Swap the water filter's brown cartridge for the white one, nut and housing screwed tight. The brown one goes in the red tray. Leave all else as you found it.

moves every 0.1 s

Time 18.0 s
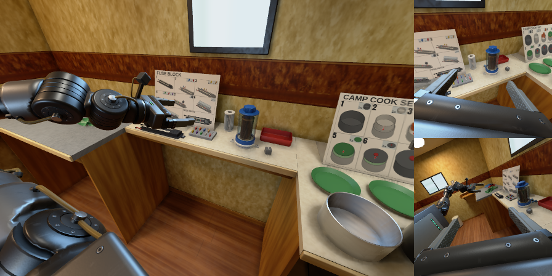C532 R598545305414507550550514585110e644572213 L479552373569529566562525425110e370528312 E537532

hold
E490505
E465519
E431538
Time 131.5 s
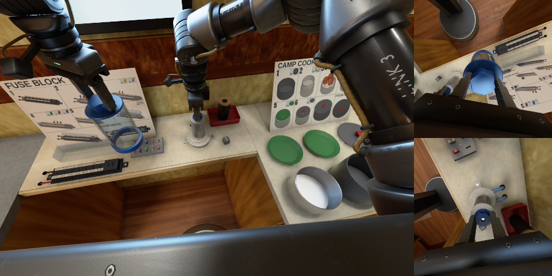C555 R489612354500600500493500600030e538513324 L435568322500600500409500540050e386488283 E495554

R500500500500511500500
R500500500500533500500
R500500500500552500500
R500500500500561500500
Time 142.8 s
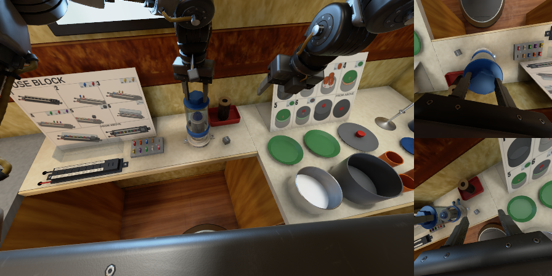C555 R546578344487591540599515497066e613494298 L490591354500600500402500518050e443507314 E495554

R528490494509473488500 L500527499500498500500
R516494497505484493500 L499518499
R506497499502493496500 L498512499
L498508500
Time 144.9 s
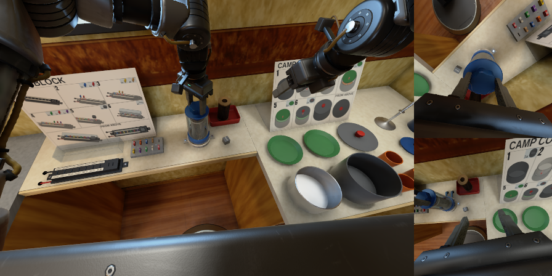C555 R556575343486588545595500531066e621496292 L489603354500600500434500575050e443510316 E495554

L501503500500560500500
L501503500500560500500e504496497
L501503500500560500500e500501500
L501503500500560500500e500502501
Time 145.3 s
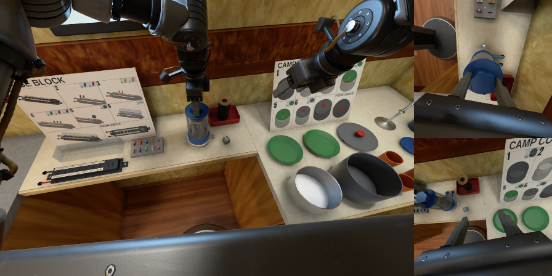C555 R556574343486588545595500531066e621496292 L489602354500600500507500600050e445507314 E495554

L501503499500560500500e501501501
L501503499500561500500e501502501
L501503499500560500500e500503502
L501503499500560500500
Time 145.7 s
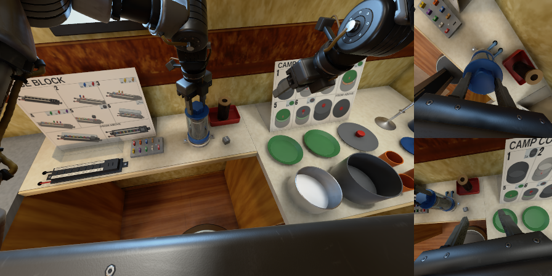C555 R556574343486588545595500531066e621496292 L489602354500600500576500565050e445507314 E495554

L500503499500561500500e501500500
L500503499500561500500e500502501
L500503499500560500500e500502501
L500503498500560500500e501502501
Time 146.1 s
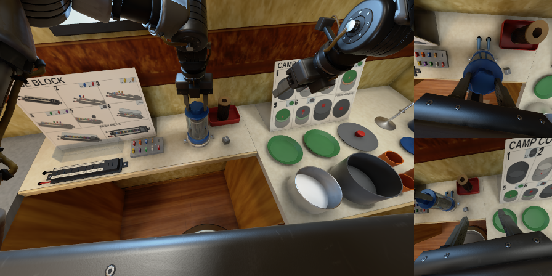C555 R556574343486588545595500531066e621496292 L489603354500600500600500491050e445507314 E495554

L500503498500560500500e500503502
L500503499500560500500e499504502
L500503499500560500500e501501501
L499503499500560500500e501501501
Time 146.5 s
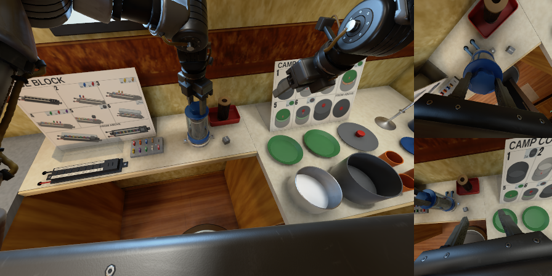C555 R556574343486588545595500531066e621496292 L490603354500600500571500429050e445507314 E495554

L499503499500559500500e500502501
L499503499500560500500e500501500
L499503499500560500500e500502501
L499503499500560500500e499501501
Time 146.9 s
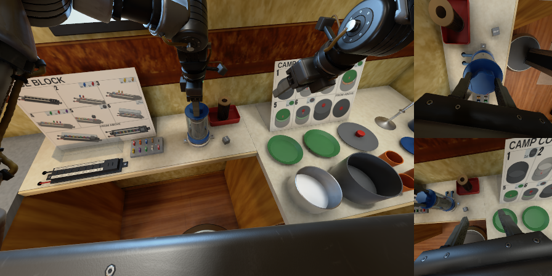C555 R556574343486588545595500531066e621496292 L490603354500600500490500401050e445507314 E495554

L499503499500560500500e500500500
L499503500500560500500
L499503500500560500500
L499503500500556500500
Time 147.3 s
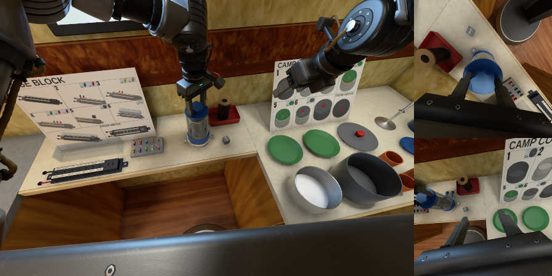C555 R556574343486588545595500531066e621496292 L490603354500600500422500437050e447506313 E495554

L499503500500539500500
hold
hold
L500503500500501500500
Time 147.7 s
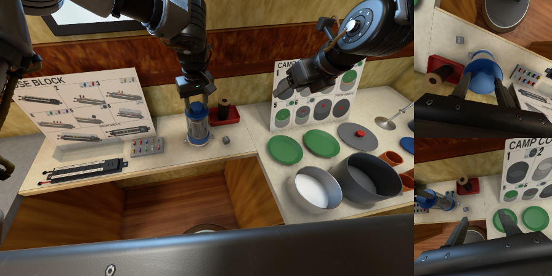C555 R556574343486588545595500531066e621496292 L489603354500600500406500466050e448504312 E495554

hold
L500500500500500500500
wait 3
L500499500
hold
hold
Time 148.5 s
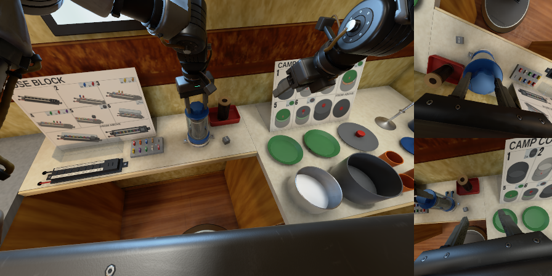C555 R556574343486588545595500531066e621496291 L490603354500600500406500466050e448503311 E495554

hold
L500500500500500500511
hold
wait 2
L500500500500495500500
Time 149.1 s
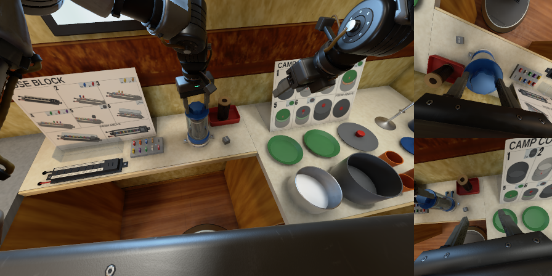C555 R556574343486588545595500531066e621496292 L490603354500600500406500466061e448503311 E495554

L500502500500475500500
L499503500500454500500
L499502500500441500500
L499501500500438500500
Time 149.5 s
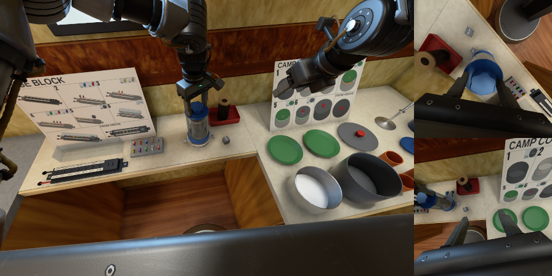C555 R556574343486588545595500531066e621496292 L489603354500600500434500425061e446507314 E495554

L500500500500437500500
L499500500500437500500
L500500500500437500500
L500500500500437500500
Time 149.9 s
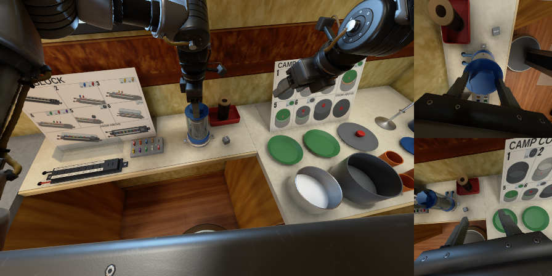C555 R556574343486588545595500531066e621496292 L489603354500600500511500401061e442512317 E495554

L500500500500438500500
L500499500500438500500
L500499500500437501500e499508503
L500500500500437500500e501503501
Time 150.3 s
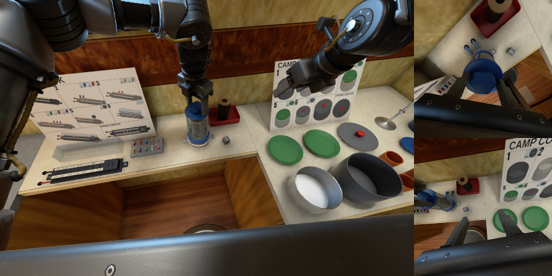C555 R556574343486588545595500531066e621496291 L489603354500600500581500441061e440517319 E495554

L500500500500438500500e501498499
L500499499500437500500e500499500
L500499499500437500500e501499500
L500499500500437500500e501500500
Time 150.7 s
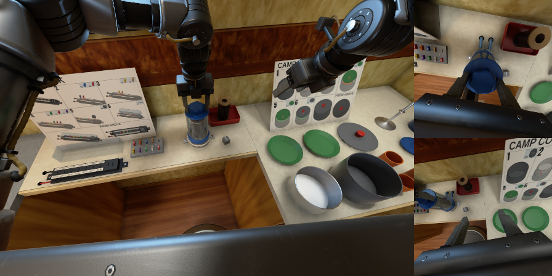C555 R556574343486588545595500531066e621496292 L490603354500600500598500522061e441517319 E495554

L500500500500438500500e501499499
L500499500500437500500e501499500
L500499500500438500500e501499500
L500499500500438500500e500500500
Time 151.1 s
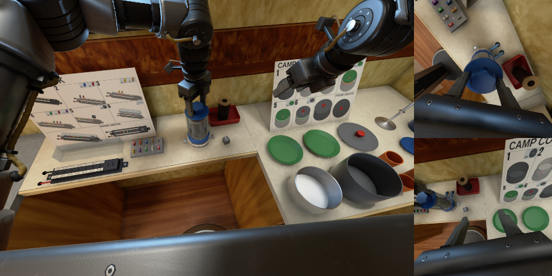C555 R556574343486588545595500531066e621496292 L490603354500600500550500587061e441517319 E495554

L500500500500438500500e500501500
L500500500500443500500
L500499500500463500500
hold
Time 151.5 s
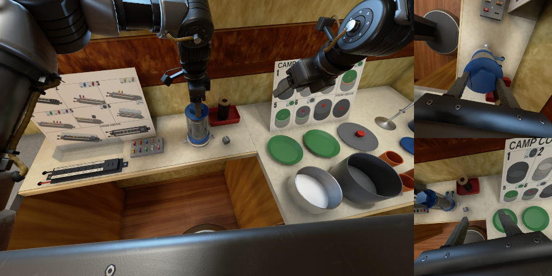C555 R556574343486588545595500531066e621496292 L490603354500600500480500598061e441518319 E495554

hold
L499500499500500500477
hold
hold
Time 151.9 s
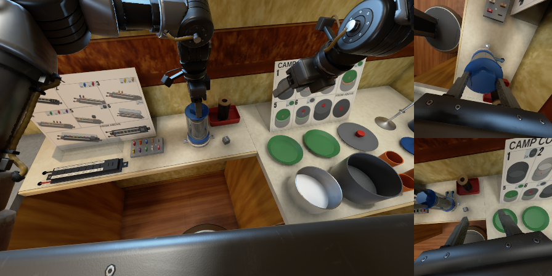C555 R556574343486588545595500531066e621496292 L489603354500600500477500597061e440518319 E495554

L500500500
hold
hold
L500500500500506500500e502496498
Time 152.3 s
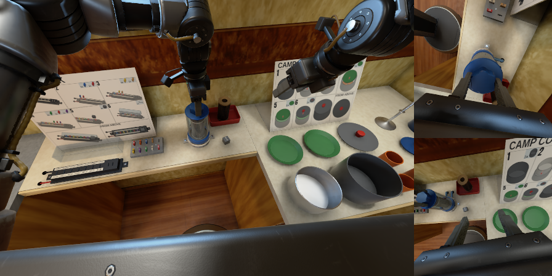C555 R556574343486588545595500531066e621496292 L490603354500600500478500597049e440518319 E495554

L500500500500526500500
L500501500500547500500
L500501500500559500500
L500501500500562500500e507485493
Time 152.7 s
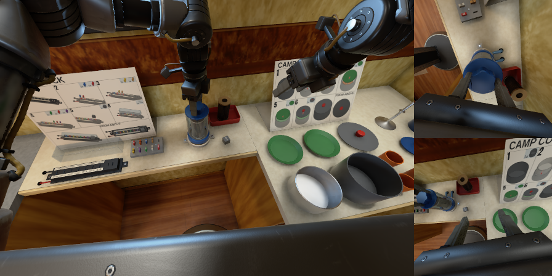C555 R556574343486588545595500531066e621496292 L489602354500600500537500593049e441515318 E495554

L500501500500563500500
L500501500500563500500
L500501500500563500500
L500501500500563500500
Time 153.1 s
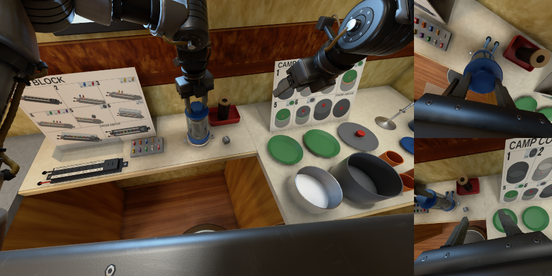C555 R556574343486588545595500531066e621496292 L489602354500600500590500544049e444509315 E495554

L500501500500563500500e507491495
L500501500500562500500e504496498
L500501500500562500500e501501501
L500501500500562500500e500502501
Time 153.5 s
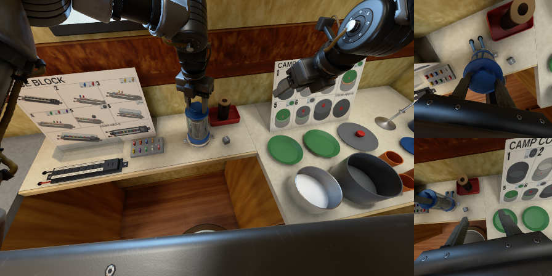C555 R556574343486588545595500531066e621496292 L489603354500600500592500462049e445507314 E495554

L501501500500562500500e500502501
L501501500500562500500e500502501
L501501500500562500500e499502501
L501501500500562500500
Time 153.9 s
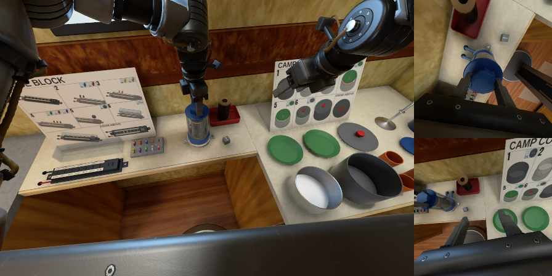C555 R556574343486588545595500531066e621496292 L490603354500600500524500403049e446507314 E495554

L501501500500562500500e501499499
L501501500500563500500e499502501
L501501500500563500500e498502501
L501501500500563500500e500500500
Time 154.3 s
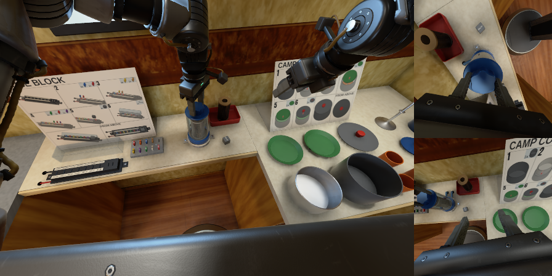C555 R556574343486588545595500531066e621496291 L490603354500600500444500417049e446507314 E495554

L501501500500563500500
L501501500500557500500
L501500500500537500500
L501500500500516500500
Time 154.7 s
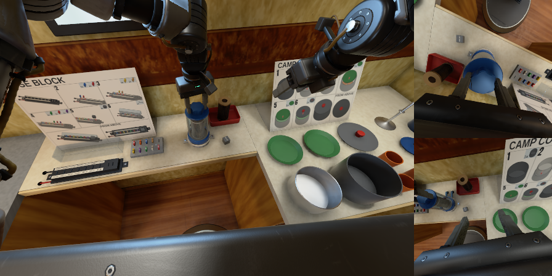C555 R556574343486588545595500531066e621496292 L489603354500600500407500464049e447505313 E495554

hold
hold
L501500500500500500512
hold
hold
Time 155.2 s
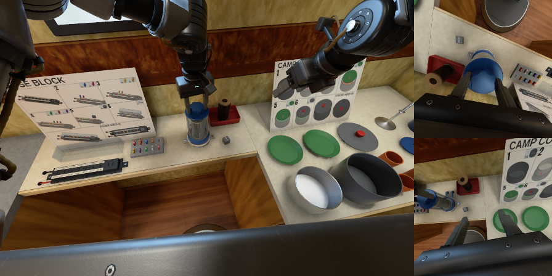C555 R556574343486588545595500531066e621496292 L490603354500600500405500467059e448505312 E495554

L500500500
L499500500500499500500
L499500500500485500500
L499500500500463500500
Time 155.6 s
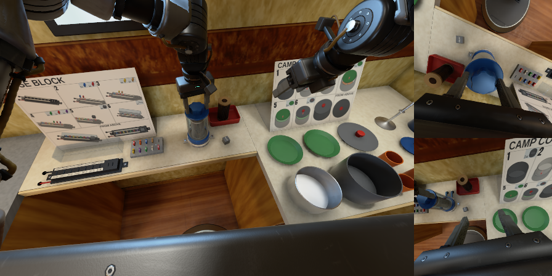C555 R556574343486588545595500531066e621496292 L490603354500600500408500462061e447505313 E495554

L500500500500445500500
L500500500500439500500
L500500500500438500500
L499500500500437500500
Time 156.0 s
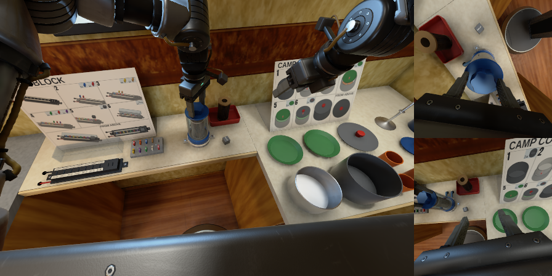C555 R556574343486588545595500531066e621496291 L490603354500600500460500408061e444510315 E495554

L500500499500437500500
L500500500501437500500
L500500500500437500500
L500500499500438500500
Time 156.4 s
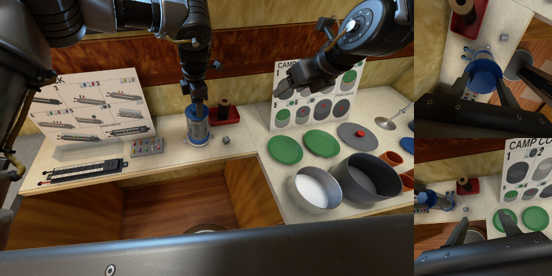C555 R556574343486588545595500531066e621496292 L490603354500600500531500405061e441516318 E495554

L500500500500437500500e499506502
L499500500500438500500e501500500
L499500500500438500500e501497499
L500499499500438500500e500497499
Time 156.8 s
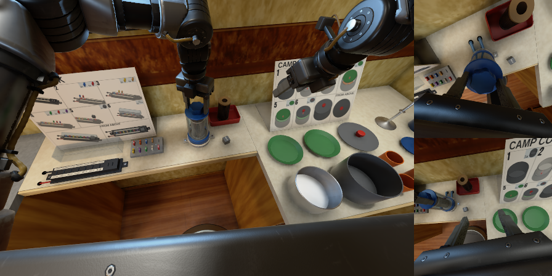C555 R556574343486588545595500531066e621496291 L490603354500600500592500460061e441517319 E495554

L500500500500438500500e501499500
L500500500500437500500e501500500
L500500500500437500500e501500500
L500500500500437500500e500502501
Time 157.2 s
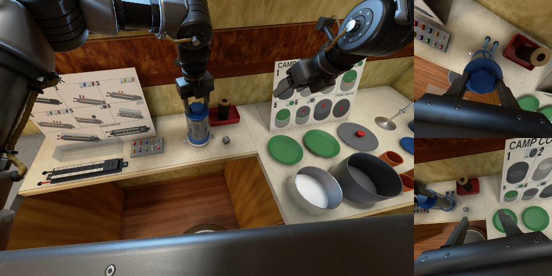C555 R556574343486588545595500531066e621496291 L490603354500600500587500550061e441517319 E495554

L500500500500437500500e500501500
L500500500500437500500e500501500
L500500499500437500500e501500500
L500499499500438500500e501498500
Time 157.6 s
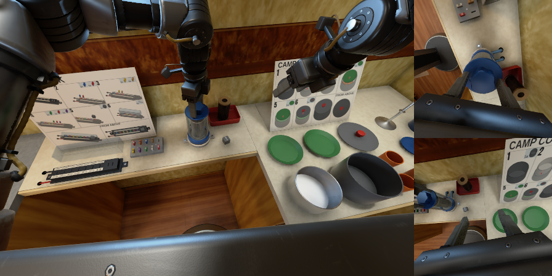C555 R556574343486588545595500531066e621496291 L490603354500600500521500598061e441517319 E495554

L500500499500452500500
L500500500500475500500
hold
L499499500500499500477
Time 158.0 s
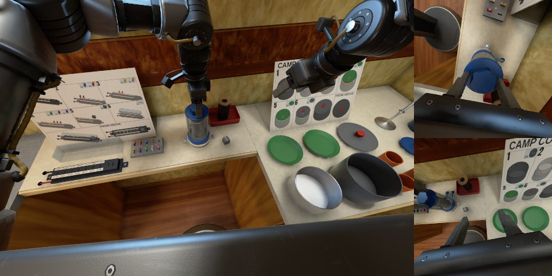C555 R556575343486588545595500531066e621496292 L490603354500600500478500597061e441518319 E495554

hold
hold
L500500500
hold
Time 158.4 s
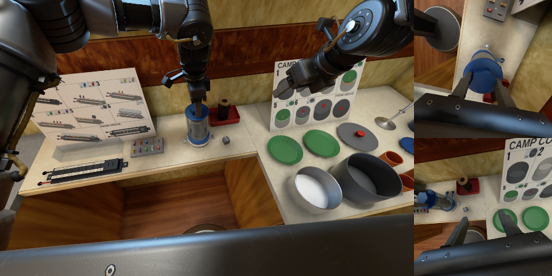C555 R556575343486588545595500531066e621496292 L490603354500600500477500597050e441518319 E495554

L500500500500515500500
L500500500500537500500
L500500500500555500500e505487494
L500500500500562500500
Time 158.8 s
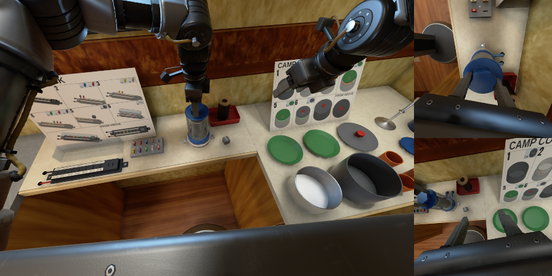C555 R556575343486588545595500531066e621496292 L490603354500600500517500599050e441515318 E495554

L500500500500563500500
L500500500500562500500e509485492
L500500500500563500500
L500500500500563500500
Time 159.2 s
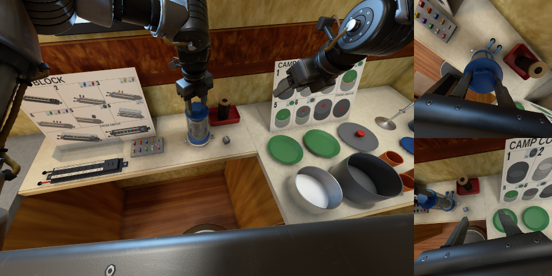C555 R556574343486588545595500531066e621496292 L490603354501600500585500552050e444509315 E495554

L500500500500562500500e505494497
L500500500500562500500e502499500
L500500501500562500500e501500500
L500500501500562500500e502500500
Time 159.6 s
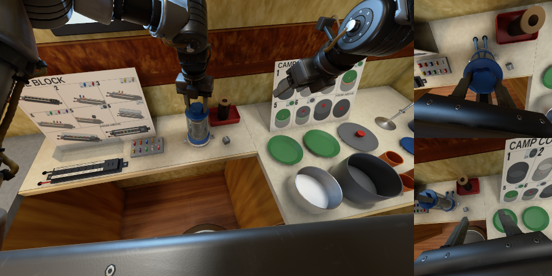C555 R556574343486588545595500531066e621496292 L490603354500600500596500472050e445508314 E495554

L501500500500562500500e501500500
L501500500500562500500e500502501
L501500500500563500500e500501500
L501500500500563500500e500500500
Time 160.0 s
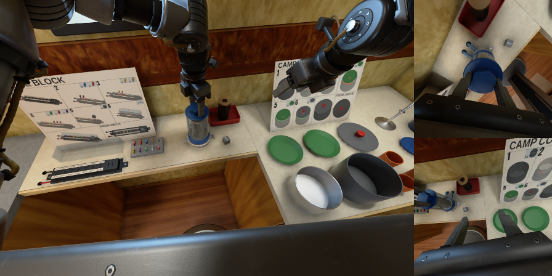C555 R556574343486588545595500531066e621496291 L490604354500600500553500415050e446508314 E495554

L501500500500563500500e500500500
L501500500500563500500e499502501
L501500500500563500500e499501500
L501500500500563500500
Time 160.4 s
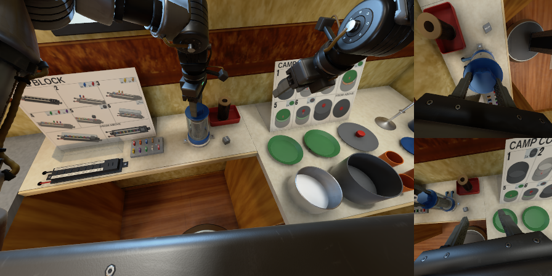C555 R556574343486588545595500531066e621496291 L489604354500600500463500407050e446508314 E495554

L501500500500562500500e504494496
L501500500500562500500
L501500500500549500500
L501500500500526500500
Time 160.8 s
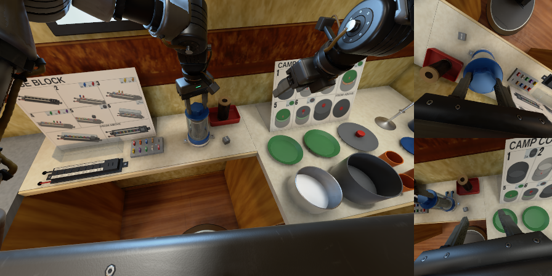C555 R556574343486588545595500531066e621496292 L489604354500600500408500461050e448505312 E495554

hold
L501500500500501500500
hold
hold
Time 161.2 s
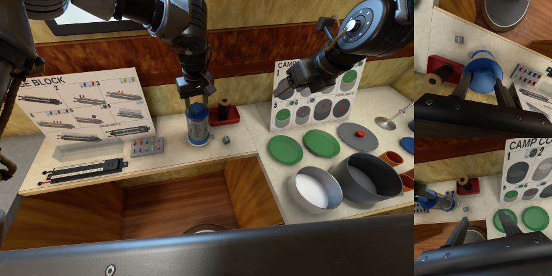C555 R556574343486588545595500531066e621496292 L490604354500600500405500467050e448505312 E495554

L501500499500499500511
hold
hold
hold
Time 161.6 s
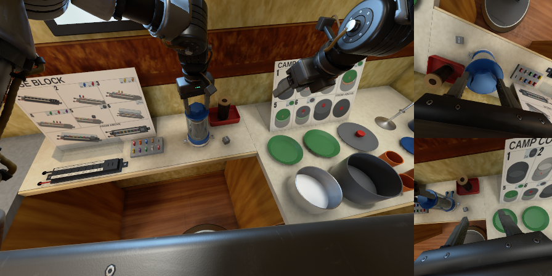C555 R556574343486588545595500531066e621496291 L490604354500600500406500467061e448505312 E495554

L499500500500495500500
L499500500500477500500
L499500501500457499500
L500500500500444500500
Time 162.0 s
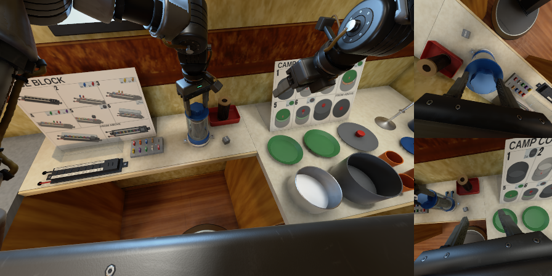C555 R556574343486588545595500531066e621496292 L490604354500600500424500435061e446507313 E495554

L500500500500442500500
L500500500500442500500
L499500500500442500500
L499500499500442500500
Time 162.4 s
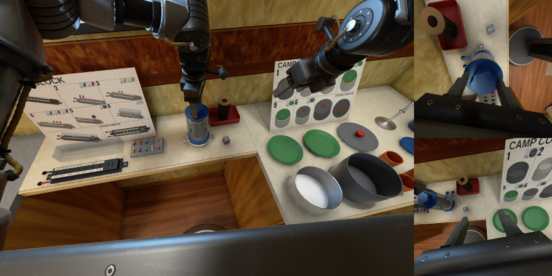C555 R556574343486588545595500531066e621496292 L490604354500600500492500400061e443512316 E495554

L500500500500443500500
L500500500500443500500
L500500500500442500500
L500500500500442500500e498509504
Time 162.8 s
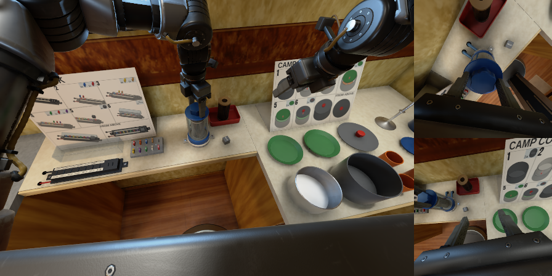C555 R556574343486588545595500531066e621496291 L490604354500600500563500423061e441517319 E495554

L500500500500442500500e500503501
L500500499500442500500e502497499
L500499499500442500500
L500499500500442500500e501499500
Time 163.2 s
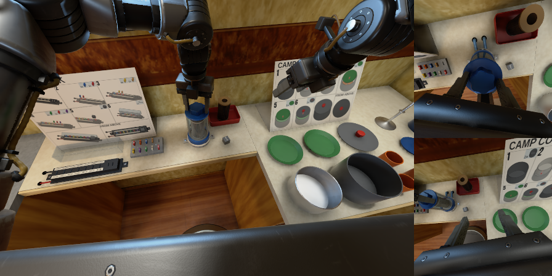C555 R556574343486588545595500531066e621496292 L490604354500600500599500489061e440517319 E495554

L499500500500442500500e501500500
L499500500500442500500e502499500
L500500500500442500500e500500500
L500500500500442500500e500500500
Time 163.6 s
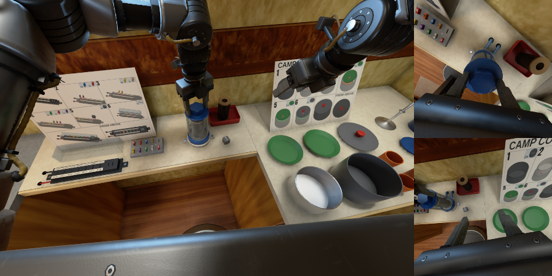C555 R556574343486588545595500531066e621496291 L490604354500600500584500554061e440517319 E495554

L500500500500443500500e501500500
L500500499500442500500e500500500
L500500500500447500500e501498499
L500500500500465500500
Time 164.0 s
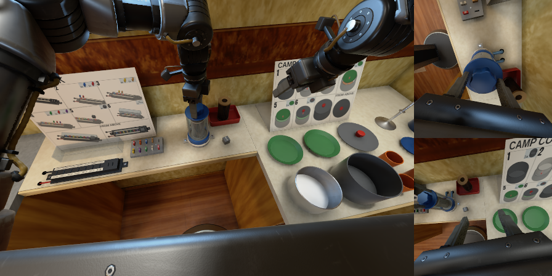C555 R556574343486588545595500531066e621496291 L490604354500600500517500599061e441517319 E495554

hold
hold
L500500500500500500477
hold
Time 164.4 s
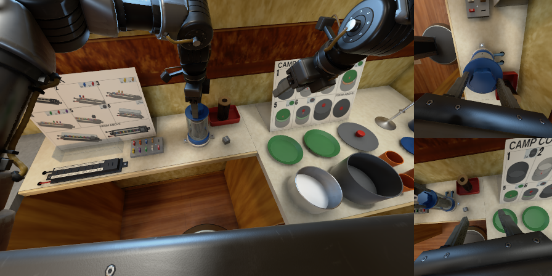C555 R556574343486588545595500531066e621496291 L490604354500600500511500599061e441517319 E495554

hold
hold
L500499500500506500500
L500500500500526500500
